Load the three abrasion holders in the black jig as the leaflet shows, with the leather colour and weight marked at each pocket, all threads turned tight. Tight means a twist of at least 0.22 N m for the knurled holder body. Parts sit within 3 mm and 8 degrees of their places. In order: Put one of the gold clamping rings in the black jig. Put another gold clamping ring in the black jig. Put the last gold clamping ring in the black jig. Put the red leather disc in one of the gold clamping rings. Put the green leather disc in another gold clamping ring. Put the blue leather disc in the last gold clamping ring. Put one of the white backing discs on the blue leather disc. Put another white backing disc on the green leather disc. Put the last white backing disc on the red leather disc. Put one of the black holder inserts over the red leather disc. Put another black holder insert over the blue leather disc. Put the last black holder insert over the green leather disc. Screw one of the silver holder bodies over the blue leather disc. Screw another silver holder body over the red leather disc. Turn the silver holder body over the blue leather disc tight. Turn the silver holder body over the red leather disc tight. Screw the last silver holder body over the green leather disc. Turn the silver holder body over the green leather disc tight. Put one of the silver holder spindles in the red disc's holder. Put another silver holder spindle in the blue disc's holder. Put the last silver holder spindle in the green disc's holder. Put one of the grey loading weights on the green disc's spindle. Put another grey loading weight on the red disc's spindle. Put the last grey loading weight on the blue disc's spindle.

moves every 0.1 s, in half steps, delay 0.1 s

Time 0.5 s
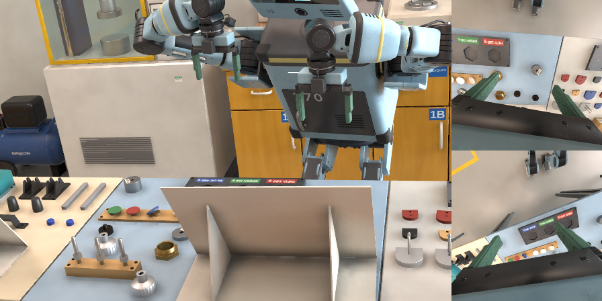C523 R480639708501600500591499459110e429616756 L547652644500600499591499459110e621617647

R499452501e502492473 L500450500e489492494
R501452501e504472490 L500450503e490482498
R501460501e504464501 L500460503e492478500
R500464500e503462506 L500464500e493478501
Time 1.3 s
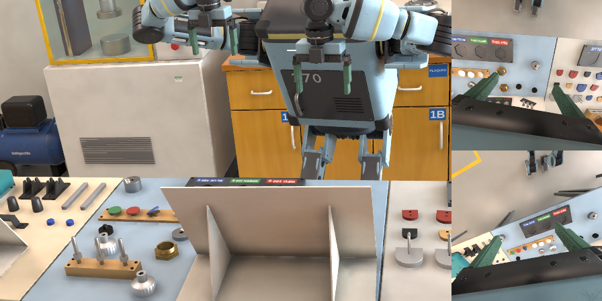C523 R480621708500600499591500459110e430603754 L547634644500600499591500459110e618608647

R501470501e501470504 L500470500e496476504
R500466500e503466506 L500464500e497472506
R500466500e503466506 L500466500e497474506
R500470500e504468504 L500472500e496478507
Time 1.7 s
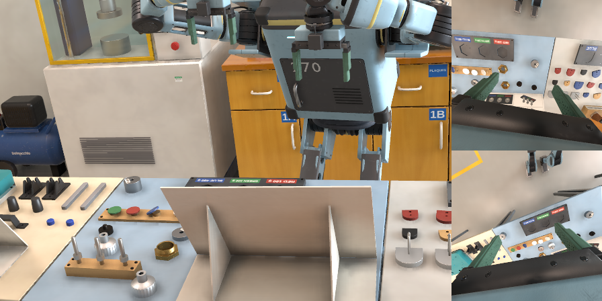C523 R480613708500600500591500459110e431595755 L547626644500600499591500459110e618602648

R499476499e503470509 L499478499e497478508
R499490496501500499500e503484506 L500494497e497490506
R499502496e500496503 L500504497501500499500e499502501
Le496508499
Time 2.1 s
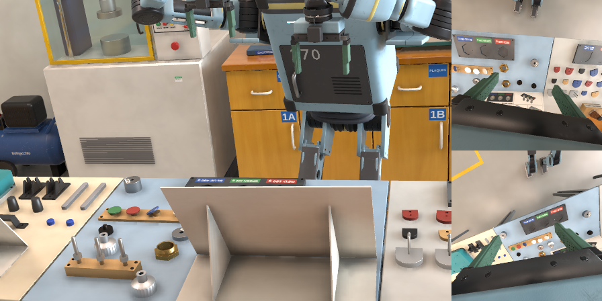C523 R480611708501600501591499459110e432591756 L547624644500600499591499459110e617600649

hold
hold
hold
B501499501
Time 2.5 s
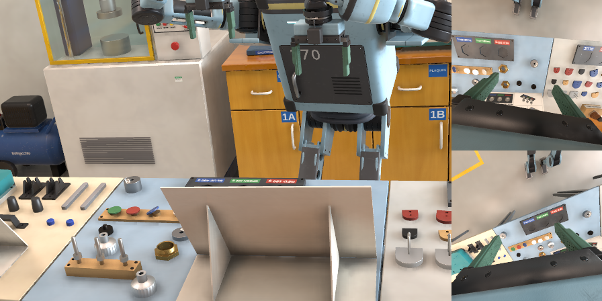C523 R480611708501600500591499459110e432591756 L547624644501600499591499459110e617601649

B505495502
B510489505
B516484507
B521479509
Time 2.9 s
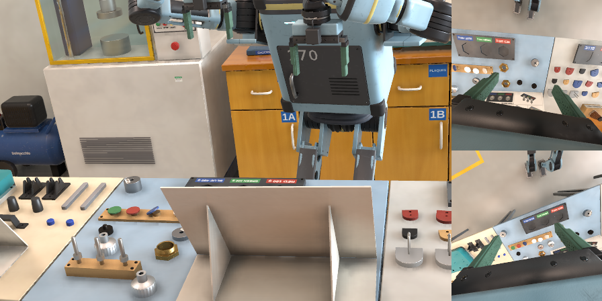C523 R476610705500600500592500460110e426591752 L543624642500600499592499460110e613600648

B525474511
B528471514
L497500500 B530468515
B532466515
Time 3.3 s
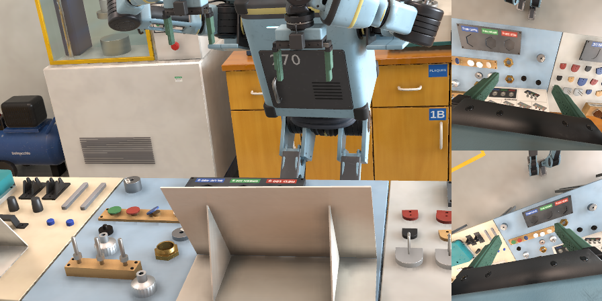C523 R462610695501600500593500464110e411591741 L532624635500600499593499464110e602600644

B534465516
B535465516
B534466516
B532468515
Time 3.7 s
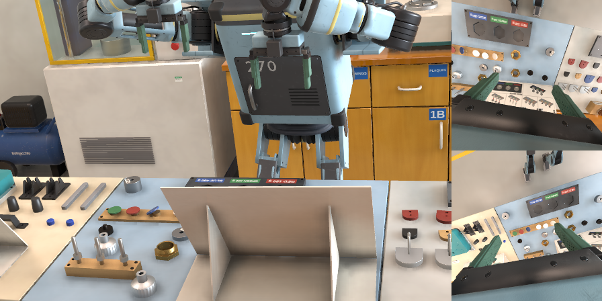C523 R445611682501600500595499468110e392591726 L518624625501600499595499469110e587600638

B529470514
R503498503 B526473512
B522476511
B518481509
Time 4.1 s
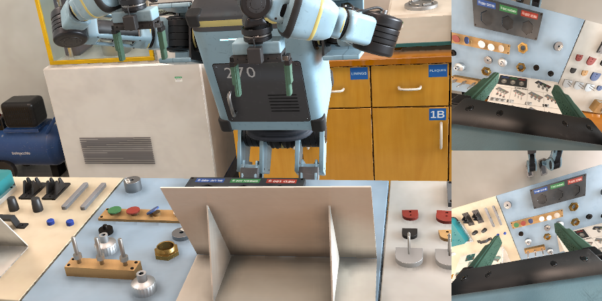C523 R433611672501600500596499472110e378591713 L507624617501600500596499472110e576600633

B514486506
B508492503
hold
hold
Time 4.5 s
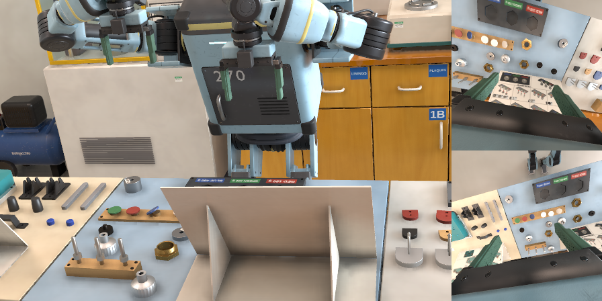C523 R428611668501600500596499473110e373591709 L504624614501600500596499474110e573600631

hold
hold
hold
R500516486e500498500 L499520504500500500497e513500502
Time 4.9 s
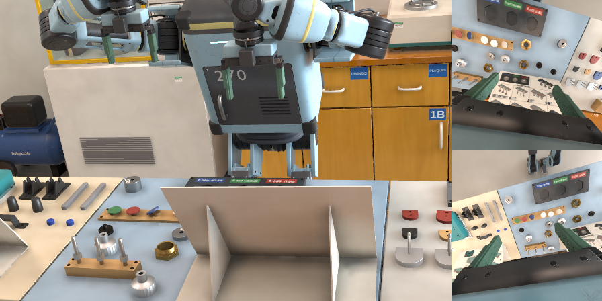C523 R429610668501600500596499473110e374591709 L504624615501600499596499474110e573600631

R506534472500500500493e503496500 L501540510500500500490e520498503
R510554456e506492497 L503564514e527498505
R511570445500500500490e509490492 L500584517500500500483e531496506
R509578438e512504478 L500594520e524512502
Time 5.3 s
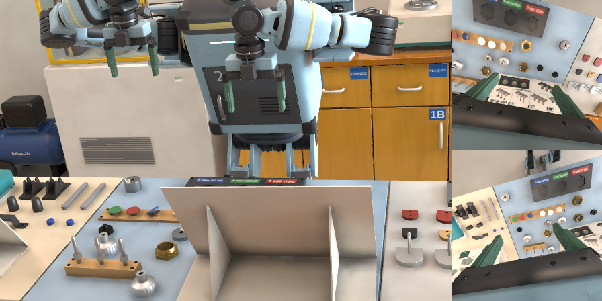C523 R431622659500600501596500473098e375590708 L504637618501600499596499474110e578600632

R509580435500500500495e513522465 L500596520501500501476e517536497
R511580434e516532459 L500598520e513548496
R511580434499500499495e519534459 L500596520500498500491e509546497
R512582435e522538456 L501596521
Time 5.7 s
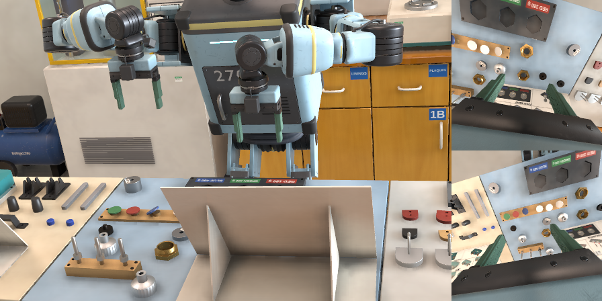C523 R433639645500600501596500473088e378596699 L504659622501600499597499474079e581609631

R512580435499500499495e525538456 L500596523500500500493
R509582435e526534461 L501598521501500501500
R511578434499500501495e532536458 L500594520501500501493
R512582435e536538457 L500594520
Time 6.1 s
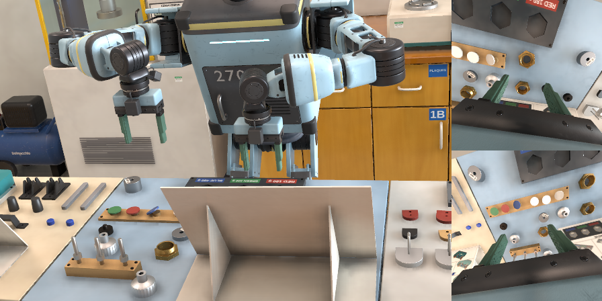C523 R435657631500600501596500473078e384603690 L504680626500600500597500474065e581619631

R512584435500500500496 L500592520500500500497
R511578434 L500568514
R511582436499500499495 L501550513
R511582436 L500524506
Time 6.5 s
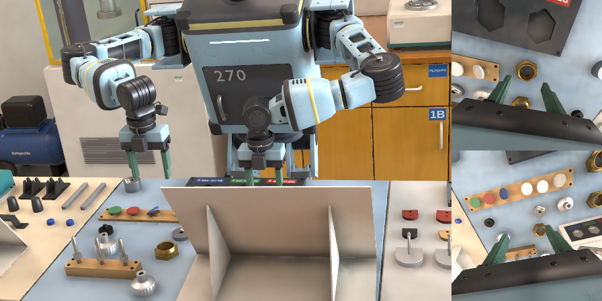C523 R437675617500600501596500474070e394613680 L505696630500600500597499474062e580628632

R512582435500500500495 L500508503
R512580435
R511576439
R509562452
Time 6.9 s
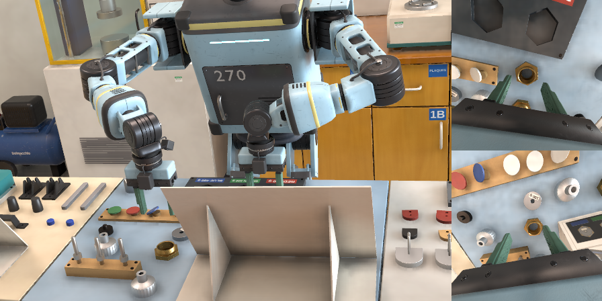C523 R439692603500600502596500474065e408623672 L505697630500600500597499474062e580629632

R506544466
R503524480
R501508493499500499497
R500500500
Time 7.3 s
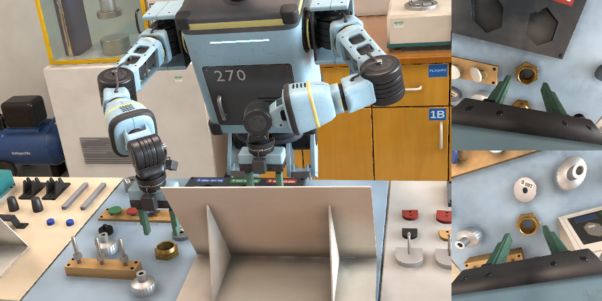C523 R440698598500600501597500474063e415627669 L505697630500600500597500474062e580628632

hold
hold
hold
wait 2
L500514500
